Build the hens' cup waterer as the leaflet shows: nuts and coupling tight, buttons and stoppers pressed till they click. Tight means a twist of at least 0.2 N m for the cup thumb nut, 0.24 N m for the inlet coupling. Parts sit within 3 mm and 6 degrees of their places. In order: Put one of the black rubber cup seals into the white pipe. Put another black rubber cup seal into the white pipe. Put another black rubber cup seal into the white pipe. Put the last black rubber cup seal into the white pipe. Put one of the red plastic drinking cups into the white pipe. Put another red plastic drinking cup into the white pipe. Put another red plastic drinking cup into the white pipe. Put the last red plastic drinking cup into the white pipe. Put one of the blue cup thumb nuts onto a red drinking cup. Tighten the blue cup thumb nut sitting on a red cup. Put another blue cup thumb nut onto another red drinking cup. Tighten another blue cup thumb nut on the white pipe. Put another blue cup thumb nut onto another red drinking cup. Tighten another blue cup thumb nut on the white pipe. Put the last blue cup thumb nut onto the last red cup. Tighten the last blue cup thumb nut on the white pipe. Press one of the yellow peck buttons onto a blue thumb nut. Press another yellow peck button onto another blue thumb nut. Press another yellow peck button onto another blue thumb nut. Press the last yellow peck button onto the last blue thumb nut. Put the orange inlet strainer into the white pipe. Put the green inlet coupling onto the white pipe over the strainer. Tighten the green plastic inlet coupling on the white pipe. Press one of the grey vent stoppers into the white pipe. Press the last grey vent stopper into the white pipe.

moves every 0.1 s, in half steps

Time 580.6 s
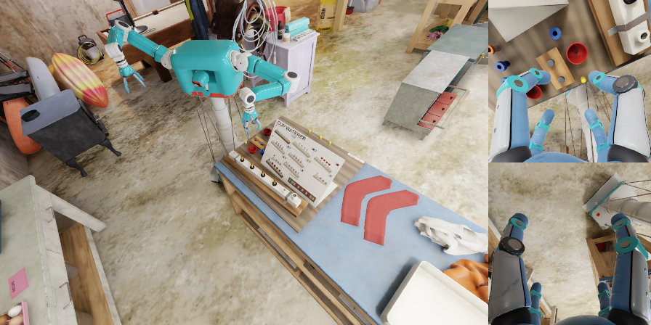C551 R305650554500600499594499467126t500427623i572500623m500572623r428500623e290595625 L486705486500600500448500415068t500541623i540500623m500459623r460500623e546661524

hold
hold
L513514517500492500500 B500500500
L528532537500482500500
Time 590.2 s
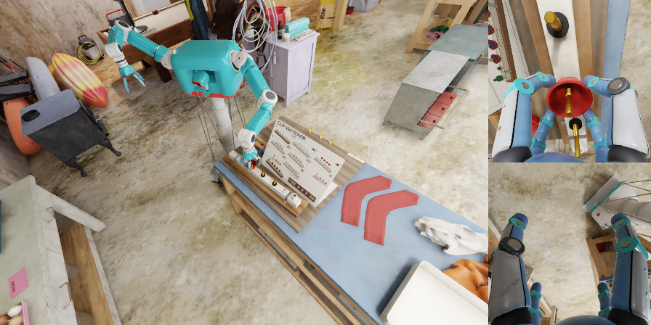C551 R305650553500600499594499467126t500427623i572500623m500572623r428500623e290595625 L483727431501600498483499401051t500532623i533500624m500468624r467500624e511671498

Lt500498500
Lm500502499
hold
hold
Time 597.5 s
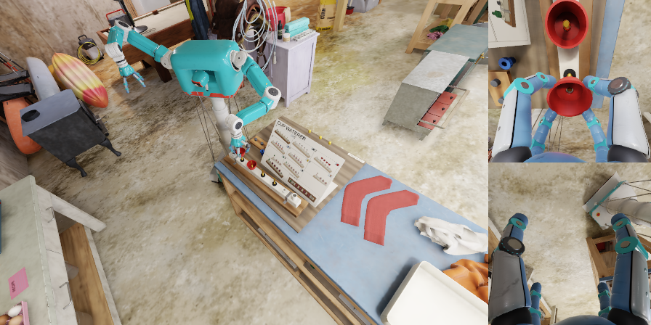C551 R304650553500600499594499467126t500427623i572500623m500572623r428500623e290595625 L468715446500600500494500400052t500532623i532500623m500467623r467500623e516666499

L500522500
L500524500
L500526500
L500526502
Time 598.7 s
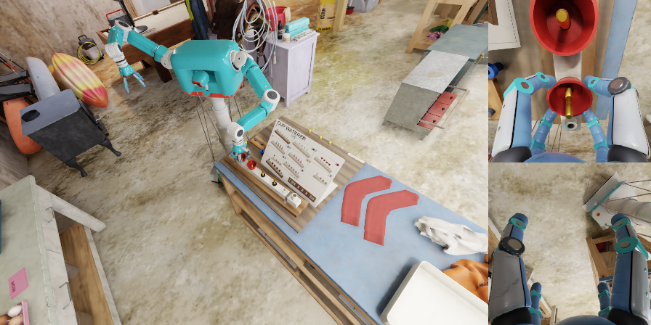C551 R304650553500600499594499467126t500427623i572500623m500572623r428500623e290595625 L468726446500600500493500400052t500532623i532500623m500467623r467500623e515671500

Lt500497499i494500499m500506499r506500499
Lt500499500i498500500m500502500r502500500
L500496500t500501500i501500500m500499500r499500500
L500492500t500502500i502500500m500498500r498500500
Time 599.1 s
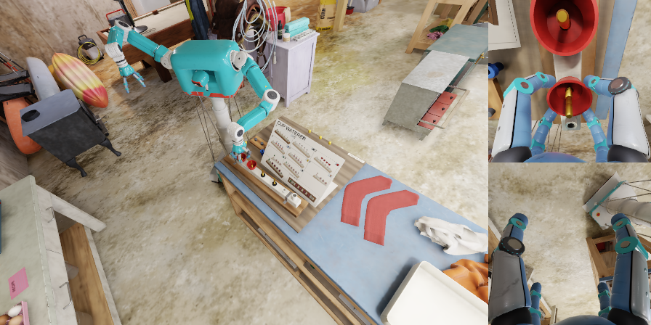C551 R305650553500600499594499467126t500427623i572500623m500572623r428500623e290595625 L468726446500600500493500400054t500533623i533500623m500466623r466500623e515671500

L500472502t500503500i503500500m500497500r497500500
L502446502t500504500i504500500m500496500r496500500
L502420502500494500500t500506500i506500500m500495500r494500500
L500402502500484500500m500495500
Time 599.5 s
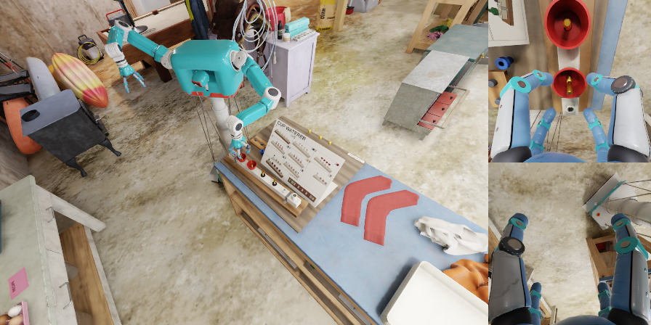C551 R305650553500600499594499467126t500427623i572500623m500572623r428500623e290595625 L468716446500600500495500400061t500537623i537500623m500463623r463500623e516667499

L500394502500462500500i504500500
L502392504500440500500e510436488
L508394508500428500500e520412491
L519398513502424500500e524408499
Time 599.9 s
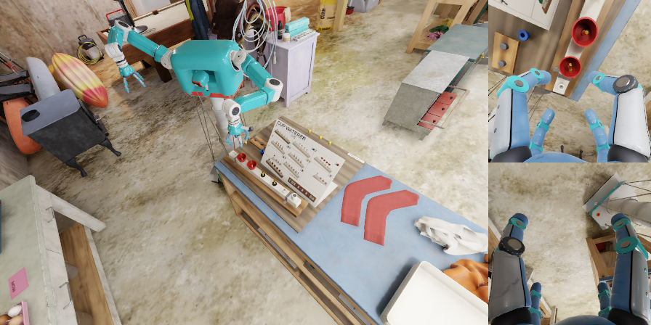C551 R304650553500600499594499467126t500427623i572500623m500572623r428500623e290595625 L469690447500600499542499409067t500540623i540500623m500460623r460500623e519653497

L537408525502420502500e537424515
Re500498500 L555422536500420502500e555430534
L574448547500420500500e568442551
L584468553502420500500
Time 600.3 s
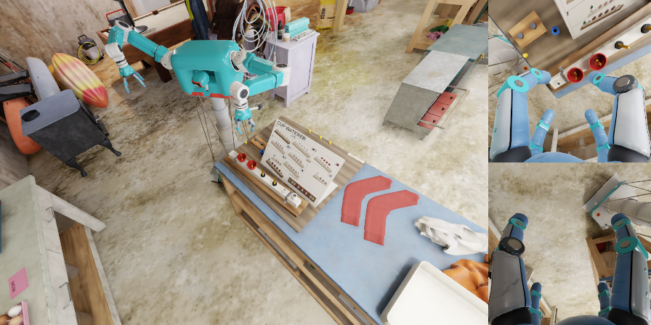C551 R304650553500600500594500467126t500427623i572500623m500572623r428500623e290595625 L482676455500600499586499449067t500540623i540500623m500460623r460500623e530637504

L586480555502420502500
L588484554500420502500
L588488556502420500500
L588488556502420500500
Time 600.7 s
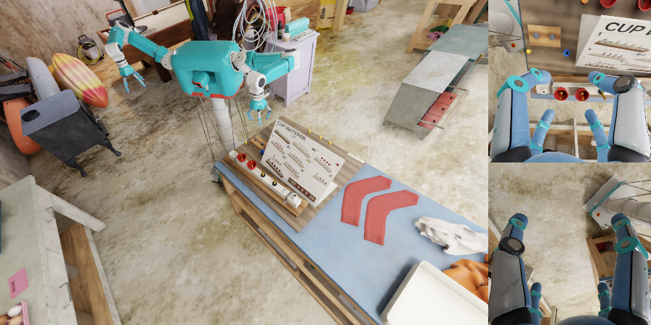C551 R305650553500600500594500467126t500427623i572500623m500572623r428500623e290596625 L502673467500600500600500508067t500540623i540500623m500460623r460500623e545628521

L588488556500422500500
L588490556500424500500e524422599
L588492554502432502500e508418596
L590496550502444502500e496424588
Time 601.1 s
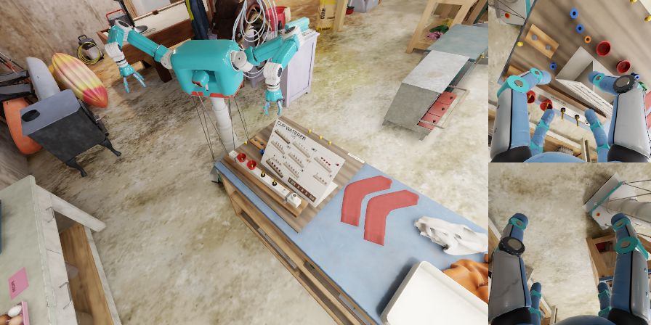C551 R305650553500600499594500467126t500427623i572500623m500572623r428500623e290595625 L521672479500600500581500559067t500540623i540500623m500460623r460500623e551612543

L592506546500468500500e489442573
L590512538500490500500
L573522525
L554532508
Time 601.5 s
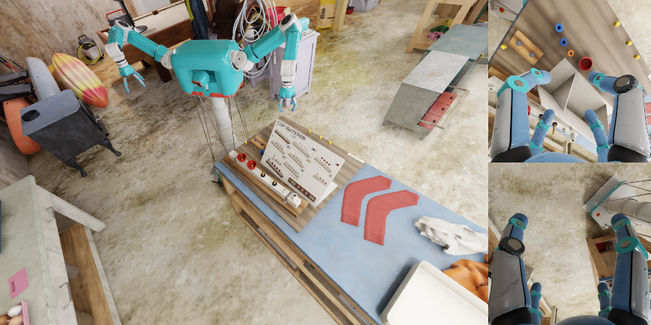C551 R305650554500600499594499467126t500427623i572500623m500572623r428500623e290595625 L539675486500600500575500566067t500540623i540500623m500460623r460500623e549602555

L542546496
L538562490
L531578487
L527592483
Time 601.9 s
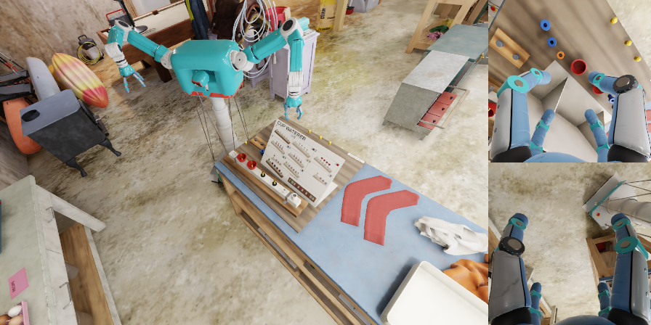C551 R305650553500600499594499467126t500427623i572500623m500572623r428500623e290595625 L547691484500600501575500566067t500540623i540500623m500460623r460500623e550606551

L519598481
L513598481
L511600484
L511600484
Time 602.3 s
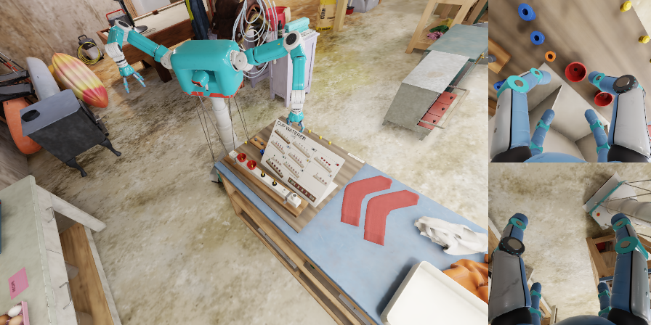C551 R304650553500600499594499467126t500427623i572500623m500572623r428500623e290595625 L550714480500600501575500566067t500540623i540500623m500460623r460500623e552617541

L509598484
L509592484
L508574488
L506552492
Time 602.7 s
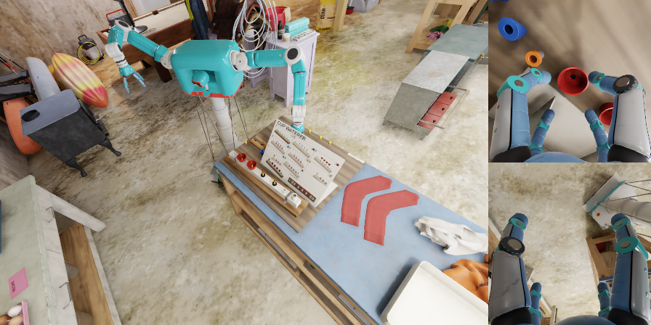C551 R305650553500600499594499467126t500427623i572500623m500572623r428500623e290595625 L552731477500600501575500566067t500540623i540500623m500460623r460500623e553631533

L502526496
hold
hold
hold
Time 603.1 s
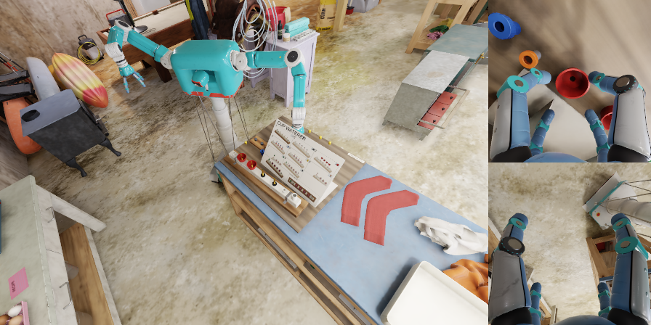C551 R305650553500600499594499467126t500427623i572500623m500572623r428500623e290595625 L552735477500600500575500566067t500540623i540500623m500460623r460500623e552634532

hold
L504510500
L506522498
L506530498
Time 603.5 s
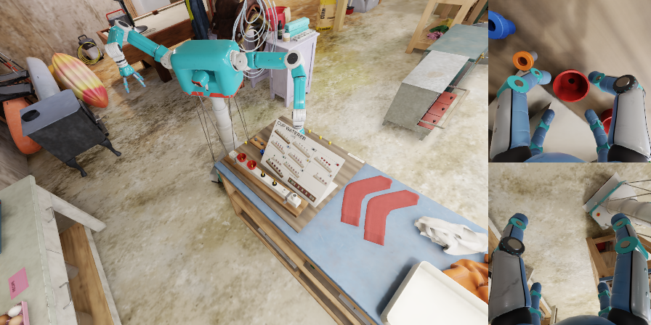C551 R305650553500600499594499467126t500427623i572500623m500572623r428500623e290595625 L553738476500600500575500566067t500540623i540500623m500460623r460500623e552636531

L504532500
L502530500
L502526502
L500514502
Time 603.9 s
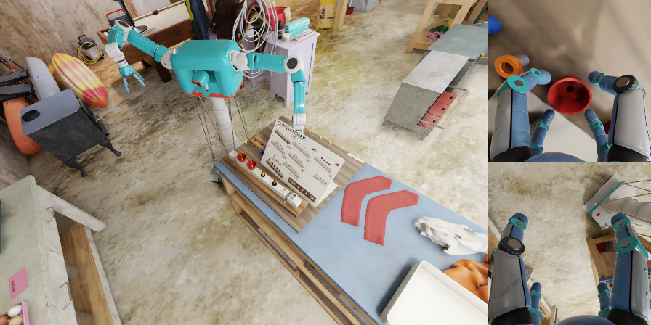C551 R305650553500600499594499467126t500427623i572500623m500572623r428500623e290595625 L553745477500600501575500566067t500540623i540500623m500460623r460500623e552641529

hold
hold
Lt500496500i496500500m500504500r504500500
Lt500495500i495500500r505500500
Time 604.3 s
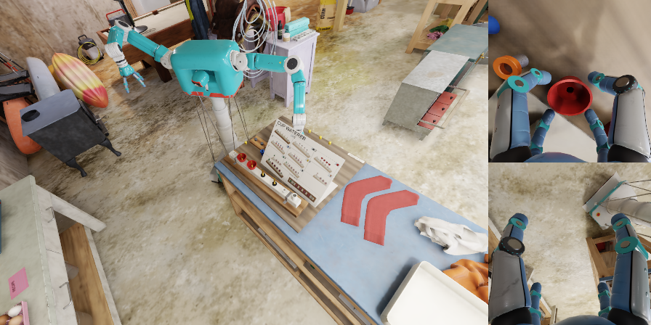C551 R305650553500600499594499467126t500427623i572500623m500572623r428500623e290595625 L553745476500600500575500566065t500539623i539500623m500461623r461500623e552642529

Lm500505500
Lt500496500i495500500m500505500r505500500
Lt500496500i495500500m500504500r505500500
Lt500498500
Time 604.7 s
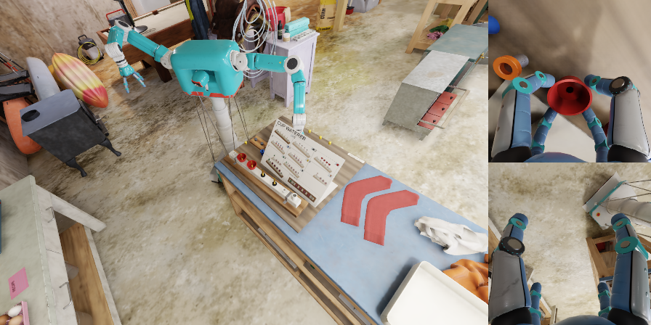C551 R305650553500600499594499467126t500427623i572500623m500572623r428500623e290595625 L553745476500600500575500566055t500534623i534500623m500466623r466500623e552642529

Lt500494499i491500498m500508498r509500498
Lm500508498
L500494500t500494499i491500498m500509498r509500498
L500474500
L500446502
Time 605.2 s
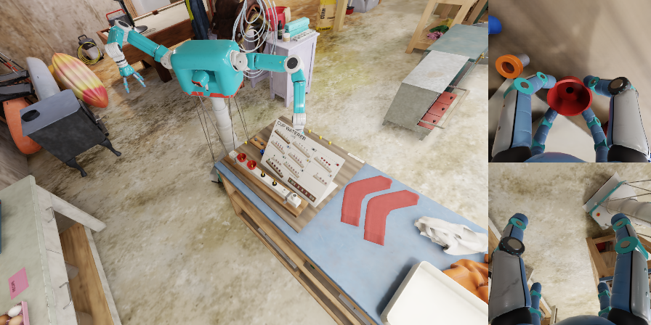C551 R305650553500600499594500467126t500427623i572500623m500572623r428500623e290595625 L553743476500600500575500566052t500533623i532500623m500467622r467500623e552640530

L500418502m500507499
L500400502
L500394502
L500394502
